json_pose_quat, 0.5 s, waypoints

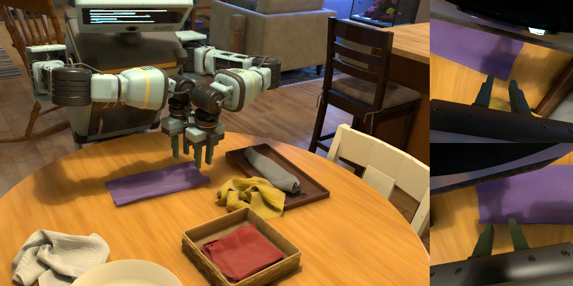R 416 52 72, 5 0 -100, 16 -99 1, 29. L 502 83 73, -5 0 -100, -16 99 0, 29. Base. Camera 1450 -469 717, -75 47 -47, 51 86 5
{"right": {"position": [0.416, 0.052, 0.072], "rotation": [0.003, 0.997, 0.079, 0.026], "gripper": 0.029}, "left": {"position": [0.502, 0.083, 0.073], "rotation": [0.024, 0.079, -0.997, 0.000], "gripper": 0.029}, "base": [0.000, 0.000, 0.000]}

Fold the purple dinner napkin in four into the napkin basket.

{"right": {"position": [0.423, 0.081, 0.058], "rotation": [0.001, 1.000, -0.007, 0.029]}, "left": {"position": [0.510, 0.081, 0.060], "rotation": [0.027, -0.009, -1.000, 0.004]}}
